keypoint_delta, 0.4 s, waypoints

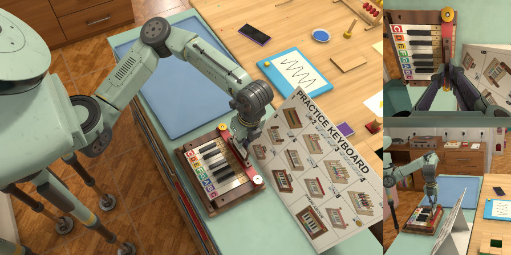R 158 873 459, 1 100 0, 88 -1 47, 7. Base. Camera 1012, 0 86 51, 100 0 0

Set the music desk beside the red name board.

R500509500506501503494501497 B500500500
